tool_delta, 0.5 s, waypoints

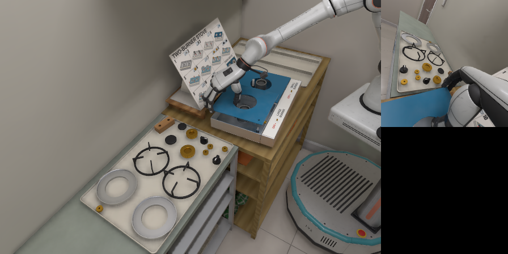R 78 819 931, -8 100 -2, -97 -8 -22, 90, tips 21 10 177, 35 121 178, 9 123 178, -14 61 80, -31 59 72. Base. Camera 942, -6 71 70, 100 8 0

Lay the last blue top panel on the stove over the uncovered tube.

R501501511500500500485t503543494i496476498m501477497r500500500l501500500 B500500500
